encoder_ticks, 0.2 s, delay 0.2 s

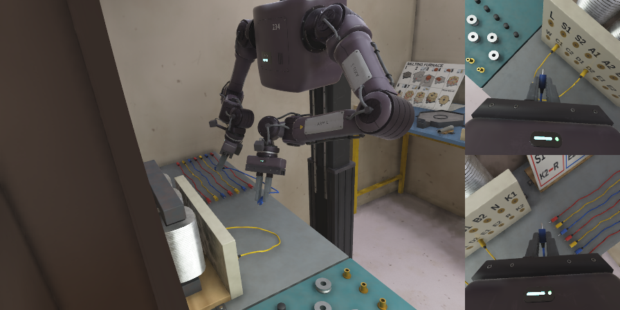R joints 9 32 -58 120 -36 -101 130, 339 -99 1003, 42 -29 -86, -56 -83 0, 13. L joints 29 53 -94 127 45 -91 79, 337 192 1004, 41 28 -87, 57 -82 1, 13. Torso joints 942. Base. Camera 735 893 1485, -38 -84 -38, -88 46 -12
2145,2407,1393,3412,1633,897,3526,13,2381,2647,975,3493,2554,1011,2945,13,942,0,0,2048

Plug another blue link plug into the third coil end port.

2141,2416,1402,3414,1633,910,3521,0,2389,2635,973,3487,2549,999,2950,0,942,-12,38,2102
